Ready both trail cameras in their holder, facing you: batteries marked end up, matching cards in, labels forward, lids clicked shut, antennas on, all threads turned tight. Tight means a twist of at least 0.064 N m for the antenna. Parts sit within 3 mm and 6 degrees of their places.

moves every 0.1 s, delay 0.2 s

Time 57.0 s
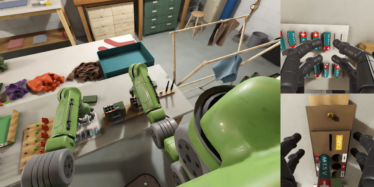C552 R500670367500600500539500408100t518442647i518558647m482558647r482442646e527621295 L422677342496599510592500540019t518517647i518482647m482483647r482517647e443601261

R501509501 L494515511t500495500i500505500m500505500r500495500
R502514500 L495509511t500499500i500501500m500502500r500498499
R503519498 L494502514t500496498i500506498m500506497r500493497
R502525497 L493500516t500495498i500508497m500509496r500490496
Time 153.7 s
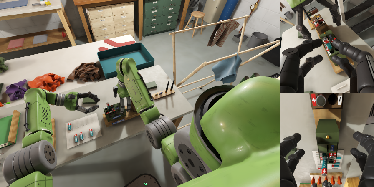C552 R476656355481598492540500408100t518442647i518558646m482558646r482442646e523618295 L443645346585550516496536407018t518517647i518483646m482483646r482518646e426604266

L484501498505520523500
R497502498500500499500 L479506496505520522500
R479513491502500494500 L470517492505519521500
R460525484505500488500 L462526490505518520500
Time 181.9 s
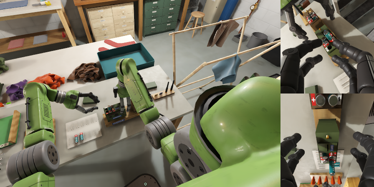C552 R476657355481598492539500408100t518442647i518558646m482558646r482442646e522619295 L442646344577563512482539410019t518518647i518483647m482483647r482518647e428603268

L484514487505519522500
R489507492502500497500 L481523481506518522500
R469520482504500490500 L478533474506517522500
R460530478506500487500 L475538469505517521500
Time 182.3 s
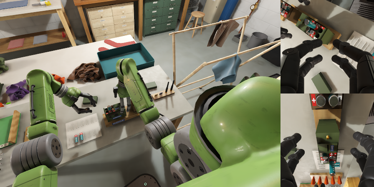C552 R476657355481598492539500408100t518442647i518558646m482558646r482442646e522619295 L435650342553585499445534424019t518518647i518483647m482483647r482518647e431602270

R463533480506500489500 L474540467505517521500
R475526485504500493500 L475541467505516521500
R490511493502500497500e494503498 L477542468505516521500e515547465
R499501498e498498501 L483532475504513516500e509528480
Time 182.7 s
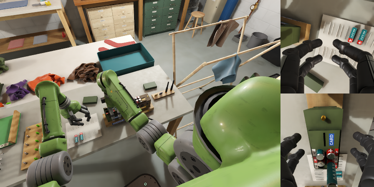C552 R462669348497600498539500408100t518442647i518558646m482558646r482442646e514623292 L423666330523597497419517444019t518518647i518483647m482483647r482518647e437617260

L494514488502507508500
Re499498501 Le501506497
L501501499
R500500500
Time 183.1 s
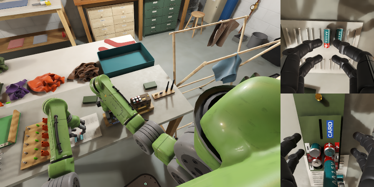C552 R459671346500600500539500408100t518442647i518558646m482558646r482442646e512622292 L415678320500600500408500461019t518518647i518483647m482483647r482518647e442629249

hold
hold
R501503499 L505505491500499500500t500497500i500503500m500503500r500497500
R500508499 L508509483t500495500i500505500m500505500r500495500
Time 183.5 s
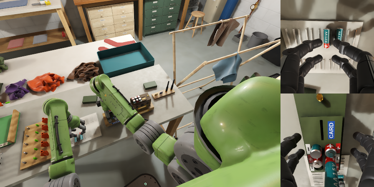C552 R459670346500600500539500408100t518442647i518558646m482558646r482442646e513621292 L415677320500600500408500461019t518518647i518483647m482483647r482518647e442630248

R500509499 L509511481500499500500t500495500m500505500r500495500
R500509499500499500500 L507511484t500495500i500505500m500505500r500494500
R501514499 L504512490t500497499i500504499m500504499r500495499
R502519499 L502511495t500494498i500509497m500509497r500491497
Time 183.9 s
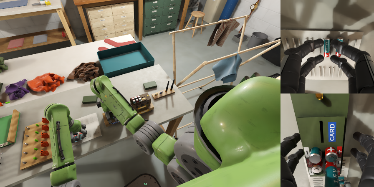C552 R459672347500600500539500408100t518442647i518558646m482558646r482442646e512622292 L418681315500600500408500460011t518513647i518486647m482486647r482514647e444633243

R502523499 L504507493t500499499i500502499m500502499r500498499
R502523498 L506502487t500496499i500505498m500505498r500495498
R503517498 L508502482t500497499i500504499m500507498r500493498
R503513497 L508502483
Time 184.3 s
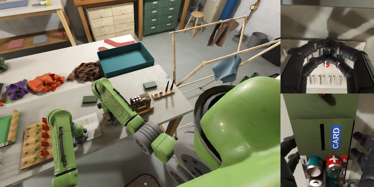C551 R458677347500600500540500408100t518442647i518558646m482558646r482442646e512624293 L419685312500600501409500460000t518508645i518493645m482491646r482509646e445635240

L505502490499500499500t500503501i500497502m500499501r500501501
L502502495i500496502r500502501
Lt500502501m500498501
hold
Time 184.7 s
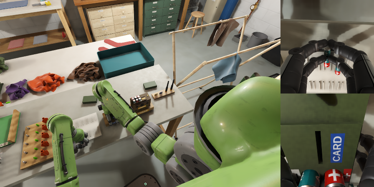C551 R458680347499600500540500408100t518442647i518558646m482558646r482442646e512625293 L422685306500600501409500460000t518508645i518494645m482491646r482509646e447636234

hold
R502484499 Lt500503500i500496500m500495501r500504500
R502463499 Lt500506500i500494500m500492501r500507500
R500450499 Lm500492500r500508500
